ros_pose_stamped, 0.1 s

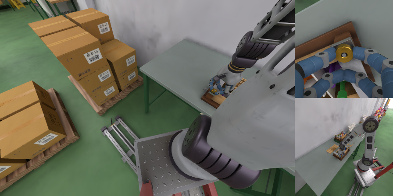R 545 -274 96, 3 -12 -99, 98 19 0, 19, tips 18 -17 146, 18 19 146, -18 5 141, -18 -5 141. Base. Camera 292 175 519, 54 -12 -83, -21 -98 0
pose: {position: {x: 0.5451, y: -0.2741, z: 0.0957}, orientation: {x: 0.637, y: 0.769, z: -0.037, w: 0.047}}
gripper: {position: 0.0192}
thumb: {thumb_x: 0.0182, thumb_y: -0.0165, thumb_z: 0.1461}
index: {index_x: 0.0184, index_y: 0.0187, index_z: 0.1461}
middle: {middle_x: -0.0184, middle_y: 0.0046, middle_z: 0.1414}
ring: {ring_x: -0.0184, ring_y: -0.0046, ring_z: 0.1414}
base: {forward: 0.0000, left: 0.0000, turn_left: 0.000}

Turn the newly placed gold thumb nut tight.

pose: {position: {x: 0.5388, y: -0.2741, z: 0.0962}, orientation: {x: 0.792, y: 0.608, z: -0.046, w: 0.038}}
gripper: {position: 0.0046}
thumb: {thumb_x: 0.0181, thumb_y: 0.0178, thumb_z: 0.1256}
index: {index_x: 0.0184, index_y: -0.0273, index_z: 0.1156}
middle: {middle_x: -0.0184, middle_y: -0.0278, middle_z: 0.1179}
ring: {ring_x: -0.0184, ring_y: 0.0279, ring_z: 0.1179}
